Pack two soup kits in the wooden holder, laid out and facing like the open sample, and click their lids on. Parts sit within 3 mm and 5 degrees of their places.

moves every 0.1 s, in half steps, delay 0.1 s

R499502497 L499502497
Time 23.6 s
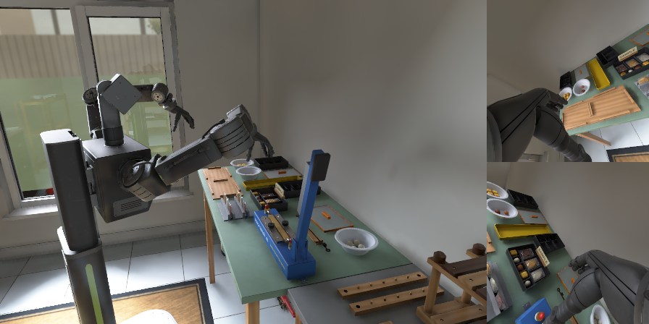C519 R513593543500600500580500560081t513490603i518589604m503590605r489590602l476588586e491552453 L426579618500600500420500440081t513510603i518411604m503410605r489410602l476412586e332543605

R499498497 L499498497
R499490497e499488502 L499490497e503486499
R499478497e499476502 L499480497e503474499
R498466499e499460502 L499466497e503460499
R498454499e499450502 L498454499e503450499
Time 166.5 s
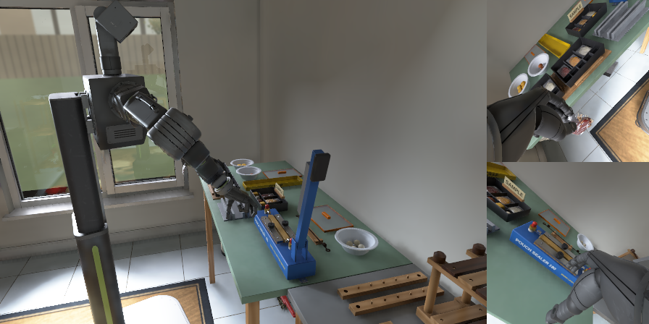C519 R496627488500600500598500518074t513496605i520583606m506583605r491534555l482533550e461541423 L420632643471595493406470486000t513465603i520453604m506454605r492466551l482466546e344552648

B548521499
B554524499
B557525499
B558525499
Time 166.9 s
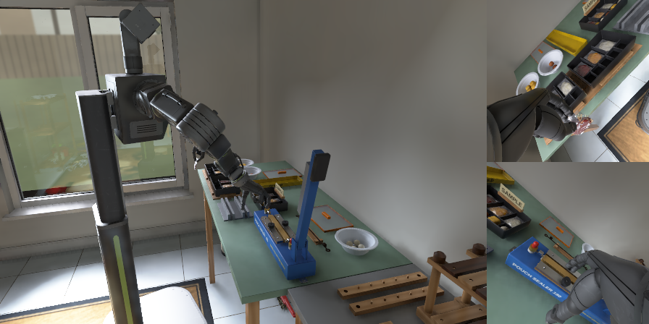C519 R510628506500600500599500517074t513496605i520583606m506583605r491534555l482533550e473541438 L434633661470595492406470486000t513465603i520453604m506454605r492466551l482466546e356552664

B557525499
B553523499
B546520499
B538516499
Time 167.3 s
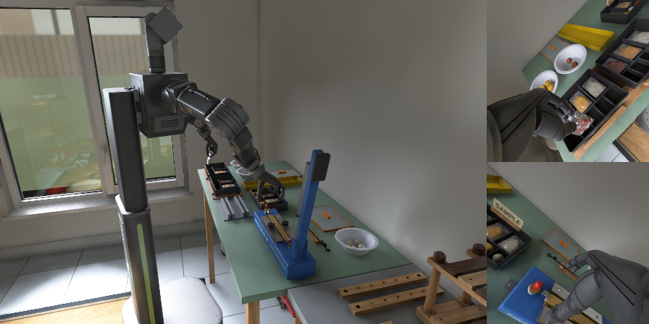C519 R525627526500600500599500517074t513496605i520583606m506583605r491534555l482533550e488541459 L450633681470595492406469487000t513465603i520453604m506454605r492466551l482466546e372552685

B528512500
B516507500
hold
hold
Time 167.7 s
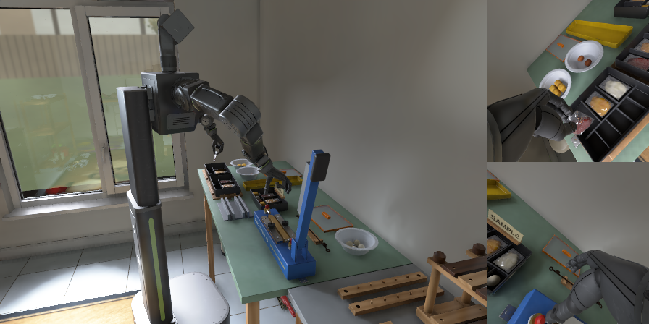C519 R532627535500600499599500517074t513496605i520583606m506583605r491534555l482533550e496541469 L456633690470595492406469487000t513465603i520453604m506454605r492466551l482466546e379551695

hold
hold
hold
hold
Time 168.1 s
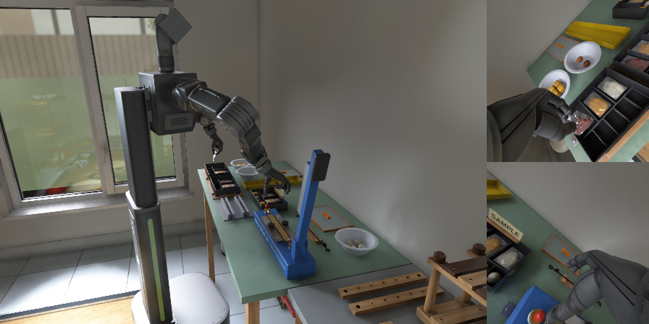C519 R531627534500600500599500517074t513496605i520583606m506583605r491534555l482533550e496541469 L456632689470595492406470487000t513465603i520453604m506454605r492466551l482466546e380552695

hold
hold
hold
hold
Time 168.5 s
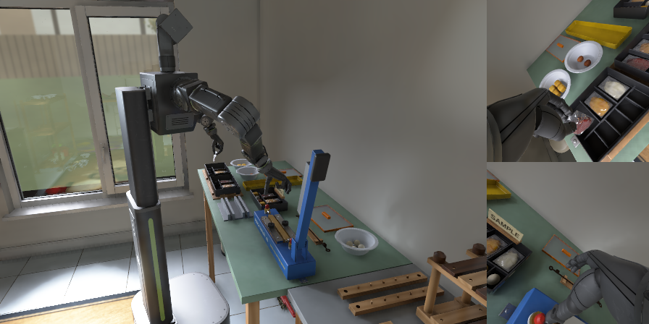C519 R531627534500600500599500517074t513496605i520583606m506583605r491534555l482533550e496541469 L456633689470595492406470487000t513465603i520453604m506454605r492466551l482466546e380552695

hold
hold
hold
hold
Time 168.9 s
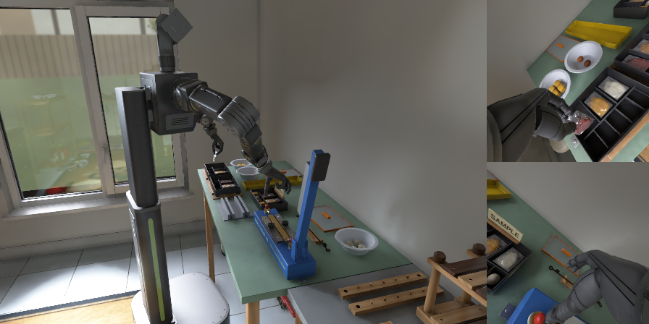C519 R531627534500600500599500517074t513496605i520583606m506583605r491534555l482533550e496541469 L456633689470595492406469487000t513465603i520453604m506454605r492466551l482466546e380552695

hold
hold
hold
L498508499504502501500
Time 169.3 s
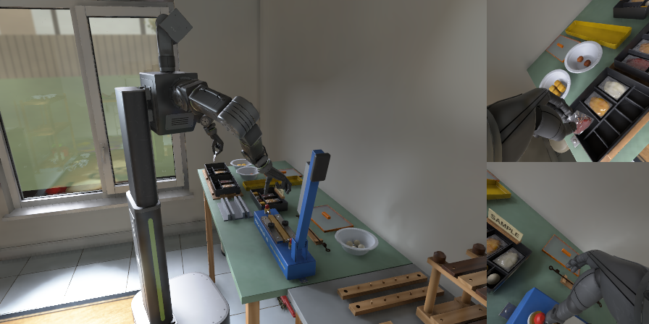C519 R531627534500600500599500517074t513496605i520583606m506583605r491534555l482533550e496541469 L456633689470595492406470487000t513465603i520453604m506454605r492466551l482466546e380552695

L496518499508504501500
L494534498512508502500
L494548500514508503500
L496558501
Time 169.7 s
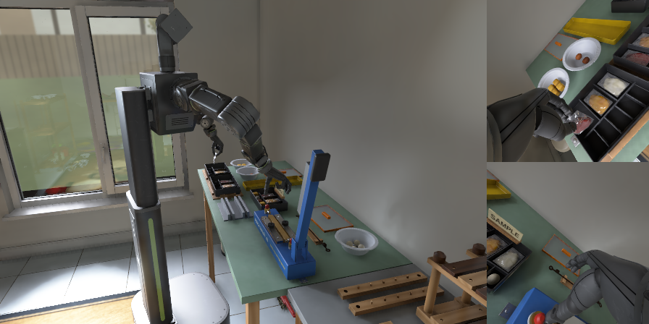C519 R531627534500600500599500517074t513496605i520583606m506583605r491534555l482533550e496541469 L455636689469595497406469488000t513465603i520453604m506454605r492466551l482466546e380553695

L496564499506504502500
L498556499
L498544499
L500528500502500494500
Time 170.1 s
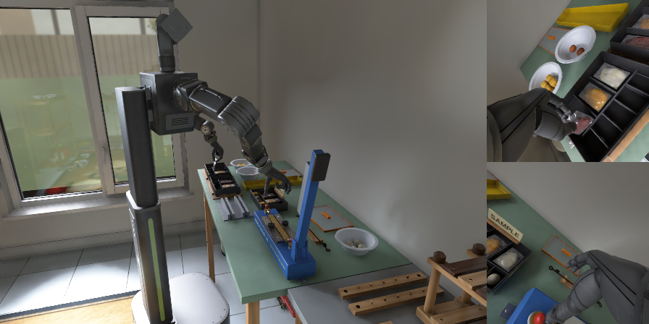C519 R531627534500600500599500517074t513496605i520583606m506583605r491534555l482533550e496541469 L455645690468595501406469489000t513465603i520453604m506454605r492466551l482466546e383558694

L502516501503500492500
L502508501503500492500
hold
hold
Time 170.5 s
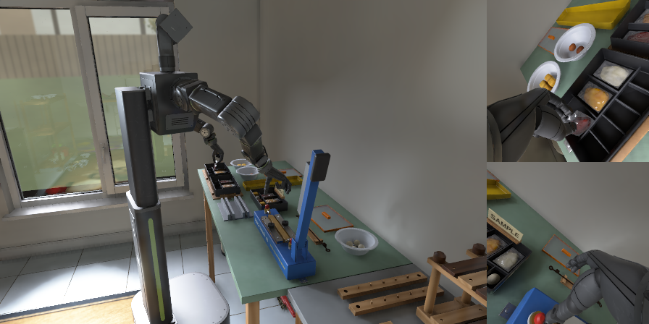C519 R531627534500600500599500517074t513496605i520583606m506583605r491534555l482533550e496541469 L456647690471596502405472489000t513465603i520453604m506454605r492466551l482466546e383560693

hold
L502504501503500492500
L506506500506500483500t500502500i500498500m500498500r500500501l500500501
L510510501506500475500t500508501i500494501m500493501r500500502
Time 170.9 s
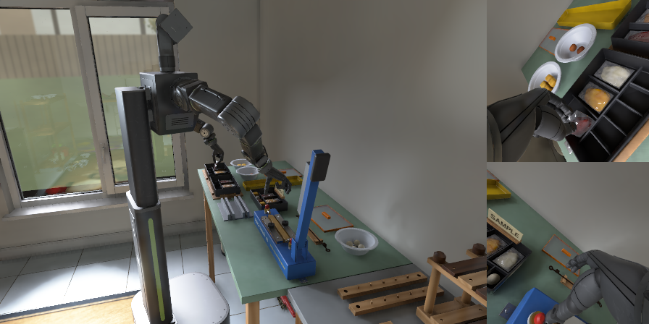C519 R531627534500600500599500517074t513496605i520583606m506583605r491534555l482533550e496541469 L456648690473596503404474489000t513465603i520453604m506454605r492466551l482466546e383560693

L512512502508500471500t500512501i500491501m500490501r500499503
L509514503507500473500t500511501r500500502l500500501
L508512503506500475500m500495500r500500502l500500501
L506510502504500480500l500500501
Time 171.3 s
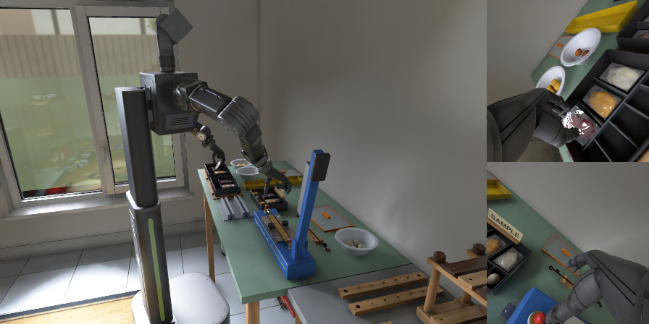C519 R531627534500600500599500517074t513496605i520583606m506583605r491534555l482533550e496541469 L459649691488599506401489488019t513476604i520444605m506444606r492465554l482466548e380561692

Ll500500501
L503504499503500492500l500500501
L501502498l501501502
L501498498
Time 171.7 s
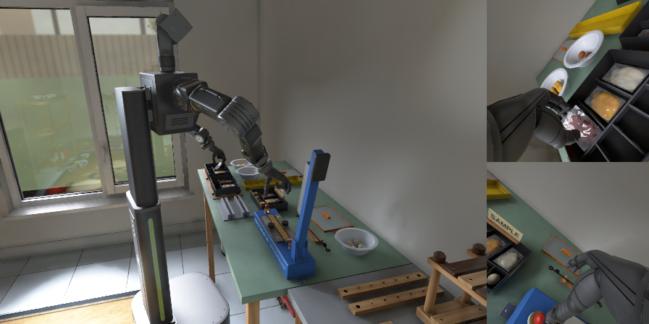C519 R531627534500600500599500517074t513496605i520583606m506583605r491534555l482533550e496541469 L460650691495600508401496488022t513478605i520443605m506443606r492466555l482466549e379562691

L502496501
L504492501
L504490501
L502482501
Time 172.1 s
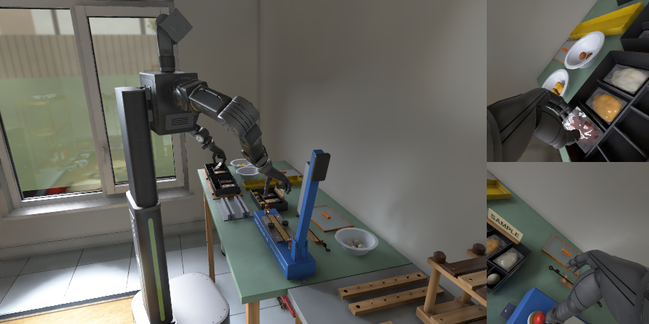C519 R531627534500600500599500517074t513496605i520583606m506583605r491534555l482533550e496541469 L460649691495600508401496488022t513478605i520443605m506443606r492466555l482467550e379562691

L497472501500498500500
L491464501496494499500
L482462503491488495500
L476468503490482492500
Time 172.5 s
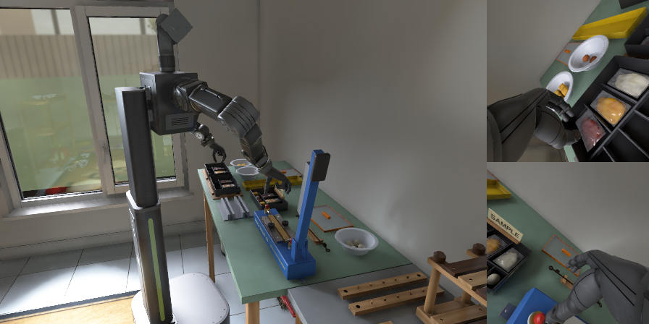C519 R531627534500600500599500517074t513496605i520583606m506583605r491534555l482533550e496541469 L460645691495600508401497486022t513478605i520443605m506443606r492466555l482467550e378560692

L473478504490482492500
L478486503492484493500
L482492503493488496500
L489496501495492496500
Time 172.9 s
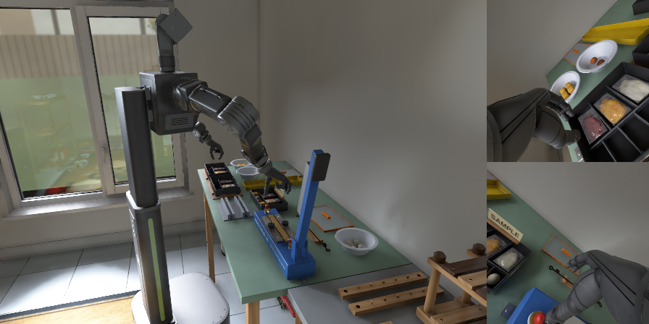C519 R531627534500600500599500517074t513496605i520583606m506583605r491534555l482533550e496541469 L456641692499600502403499477022t513478605i520443605m506443606r492466555l482467550e374555692

hold
hold
hold
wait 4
L503512497
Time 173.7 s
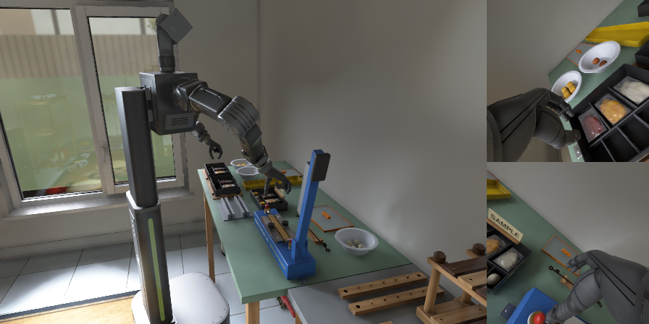C519 R531627534500600500599500517074t513496605i520583606m506583605r491534555l482533550e496541469 L456640692500600500403500474022t513478605i520443605m506443606r492466555l482467550e373553692

L508526494501502498500
L516544491501502496500
L521558488
L518566489499502496500
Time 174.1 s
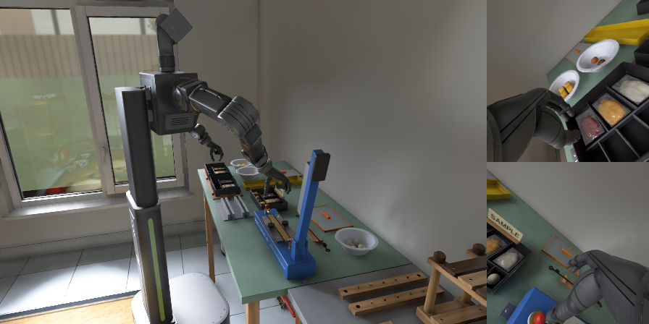C519 R531627534500600500599500517074t513496605i520583606m506583605r491534555l482533550e496541469 L457644691501600501403501475022t513478605i520443605m506443606r492466555l482467550e374557692

L513566492501502496500
L506556496
L501542498
L498524499
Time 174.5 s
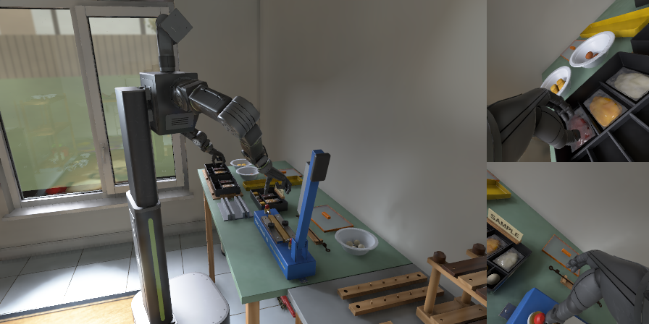C519 R531627534500600500599500517074t513496605i520583606m506583605r491534555l482533550e496541469 L460654690503600501403503476022t513478605i520443605m506443606r492466555l482467550e377566689

hold
L497506501500498500500
L497506503500496500500
L496504505499494502500
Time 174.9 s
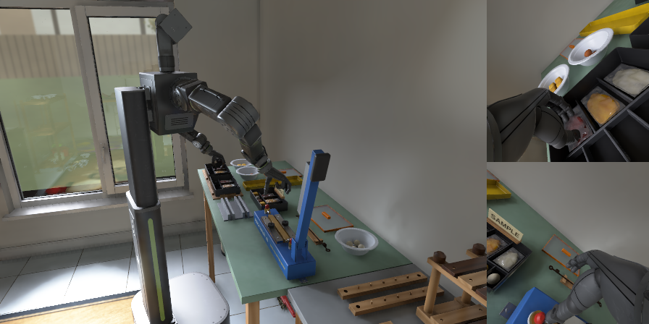C519 R531627534500600500599500517074t513496605i520583606m506583605r491534555l482533550e496541469 L460656690503600501403504476021t513478604i520443605m506444605r492466555l482467550e377568688

L494504506
L496502505499496502500m499498500
hold
L497494501t499500500
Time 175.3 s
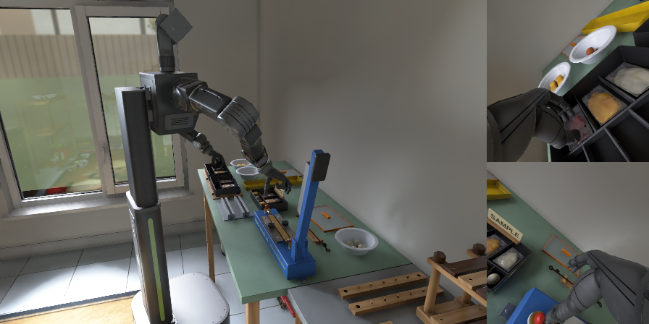C519 R531627534500600500599500517074t513496605i520583606m506583605r491534555l482533550e496541469 L459656691503600501404503473022t513478604i520443605m505444605r492466555l482467550e377568688

L498484499m500498500
L498466499
L498450499m501500500
L491438501m500501500
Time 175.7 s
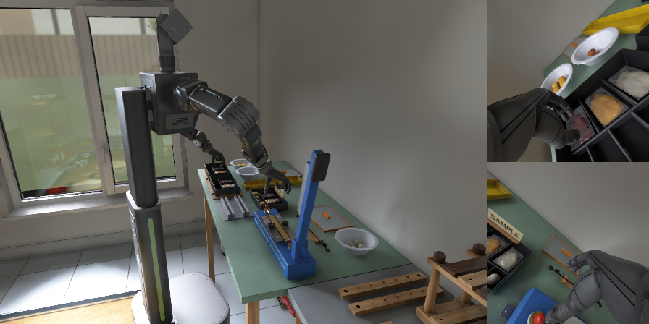C519 R531627534500600500599500517074t513496605i520583606m506583605r491534555l482533550e496541469 L459653691502600501404503473023t512478604i520443605m505442605r492466555l482467550e376566688

L484434505499502504500m500501500
L479444506t501500500
L480458504498504506500
hold
